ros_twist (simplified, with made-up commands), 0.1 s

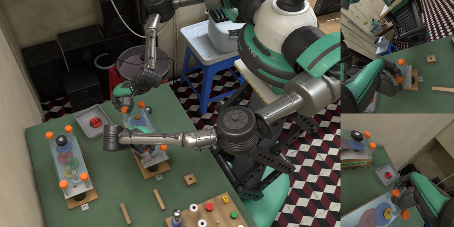R 492 -166 142, 1 1 -100, 59 -81 0, 16, tips 17 32 124, 24 63 125, 6 63 125, -10 43 56, -22 42 51. L 493 36 142, 0 -1 -100, 86 51 -1, 19, tips 13 -28 125, 26 -61 125, 6 -64 125, -10 -40 66, -21 -39 60. Base. Camera 665 627 1085, -26 -58 -77, -91 41 0

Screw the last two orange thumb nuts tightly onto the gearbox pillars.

right_twist: {linear: {x: 0.000, y: 0.000, z: 0.000}, angular: {x: 0.00, y: 0.00, z: 0.00}}
right_gripper: {position: 0.018}
right_thumb: {thumb_x: -0.005, thumb_y: -0.016, thumb_z: 0.001}
right_index: {index_x: 0.000, index_y: 0.019, index_z: 0.000}
right_middle: {middle_x: 0.000, middle_y: 0.024, middle_z: 0.000}
right_ring: {ring_x: 0.000, ring_y: 0.000, ring_z: 0.000}
right_little: {little_x: 0.000, little_y: 0.000, little_z: 0.000}
left_twist: {linear: {x: -0.006, y: 0.002, z: 0.001}, angular: {x: 0.04, y: 0.03, z: 0.05}}
left_gripper: {position: 0.027}
left_thumb: {thumb_x: 0.000, thumb_y: 0.002, thumb_z: -0.009}
left_index: {index_x: -0.007, index_y: -0.020, index_z: -0.001}
left_middle: {middle_x: 0.000, middle_y: 0.013, middle_z: 0.001}
left_ring: {ring_x: 0.000, ring_y: 0.000, ring_z: 0.000}
left_little: {little_x: 0.000, little_y: 0.000, little_z: 0.000}
cmd_vel: {linear: {x: 0.005, y: 0.001}, angular: {z: 0.01}}
